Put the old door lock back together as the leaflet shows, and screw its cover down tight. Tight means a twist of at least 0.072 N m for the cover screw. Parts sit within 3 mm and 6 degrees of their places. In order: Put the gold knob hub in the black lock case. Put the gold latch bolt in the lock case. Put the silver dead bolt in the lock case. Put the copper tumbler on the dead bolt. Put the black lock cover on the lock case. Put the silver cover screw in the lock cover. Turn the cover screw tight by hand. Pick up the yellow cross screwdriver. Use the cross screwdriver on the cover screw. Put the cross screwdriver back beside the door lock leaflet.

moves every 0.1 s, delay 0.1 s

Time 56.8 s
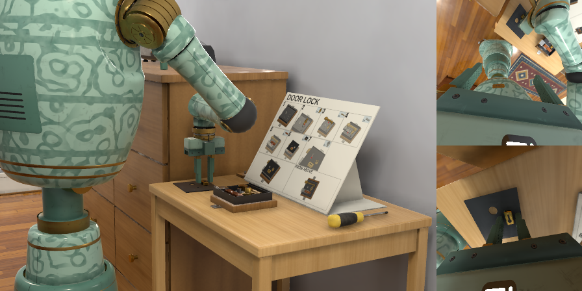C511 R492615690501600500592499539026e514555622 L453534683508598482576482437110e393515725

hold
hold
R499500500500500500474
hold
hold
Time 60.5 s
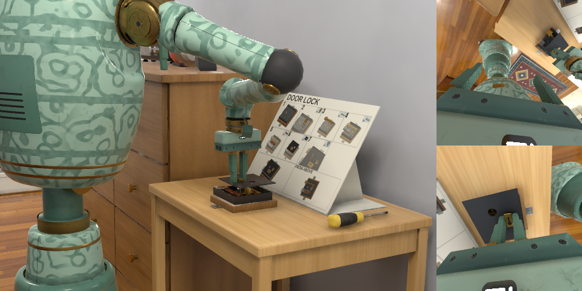C511 R516601634503600501412503453016e534526567 L453534683508598482576482437110e393515725

hold
R499500500
hold
hold
R500499500
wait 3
R497499504
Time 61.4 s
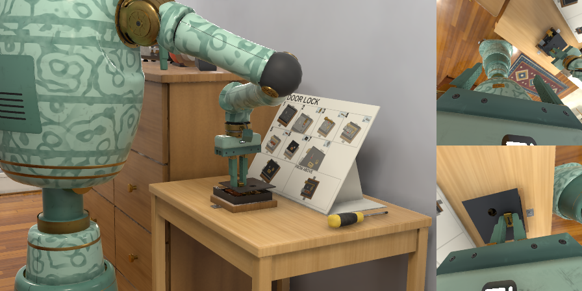C511 R515603634503600501412503453016e533527567 L453534683508598482576482437110e393515725

R494499509501499500500e496513504
R493500511
R494500510
R497500506
R498501501
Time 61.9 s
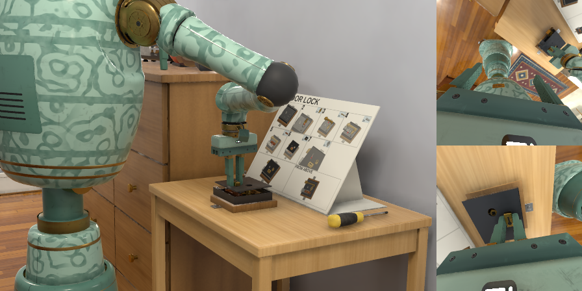C511 R513603639503600501412504452016e532534570 L453534683508598482576482437110e393515725

R499502500
R500503500
R500503500
R500503500
R500503500
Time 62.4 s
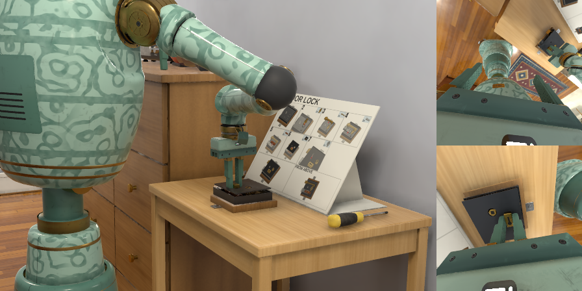C511 R513605639503600502412504452016e531534570 L453534683508598482576482437110e393515725

R499503500
hold
R499500499
R499500499500500501500
hold
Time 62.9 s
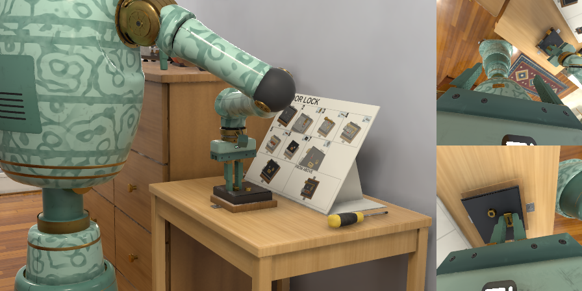C511 R513607639503600502412503452016e531535570 L453534683508598482576482437110e393515725

R500500500500500501500
R500500500500500501500
R500500500500500501500
hold
hold
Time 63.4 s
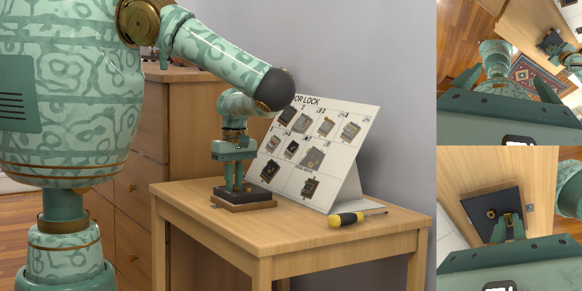C511 R513607639501600501412501452016e531535571 L453534683508598482576482437110e393515725

R500500500500500500510
R500500500500500500507
hold
hold
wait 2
R499491500
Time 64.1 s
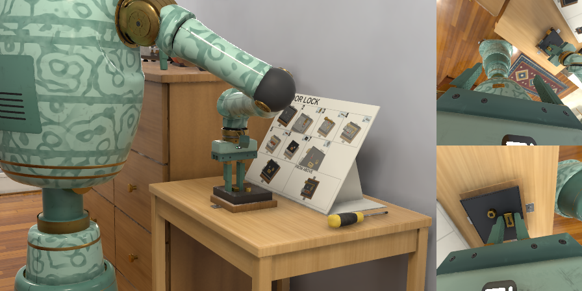C511 R513607639501600500412501452023e531535571 L453534683508598482576482437110e393515725

R500481501500499500503
R501476506498494499500
R502477514497488498505
R504485526495480497500
R506493534494474496503
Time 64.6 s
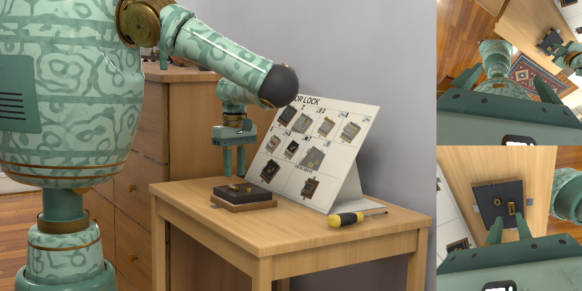C511 R514597645504600497422501437029e533536578 L453534683508598482576482437110e393515725

R505497531495477496500
R503498522497484496500
R502499517498487496500
R502499518499487496500e486522518
R501499520499487497500e461550516
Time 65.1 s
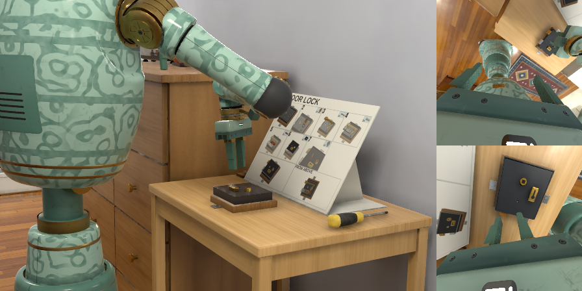C511 R516596658513599493447501415032e529545593 L453534683508598482576482437110e393515725

R502499519498486497503e434568521
R504500513498488496500e441551520
R503501506e470522511
R501501501e492505503
Re498501500
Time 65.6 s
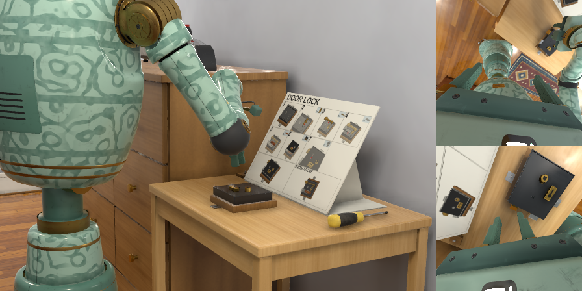C511 R517596664517598493461500408035e509565600 L453534683508598482576482437110e393515725

hold
hold
R500499502501507499497
R500500504504515499500e507495501
R501500508507524498500e512491500
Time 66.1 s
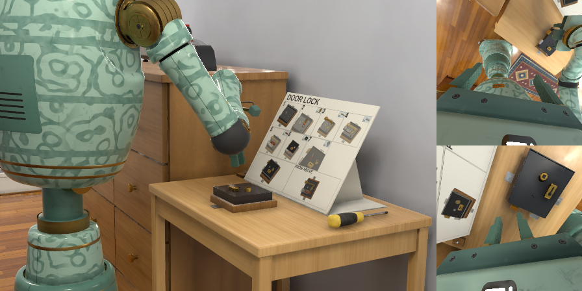C511 R517596665518598493454502411032e509565600 L453534683508598482576482437110e393515725

R501500510510531497500e517487500
R500500512511535498500e517487501
R501500513512538499500e507494503
R501500513513538499500e496503503
R500499513513538499500e491507504
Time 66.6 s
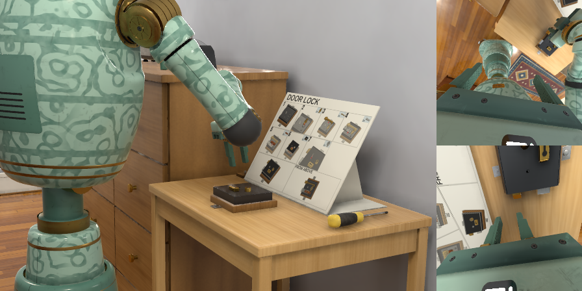C511 R517596671520598501412518457032e516560601 L453534683508598482576482437110e393515725

R500499512513538500500e489508505
R500500513513538501500e487509505
R500501513513538502500e486509506
R501500513513537502500e485509506
R501499513513537502500e484509506
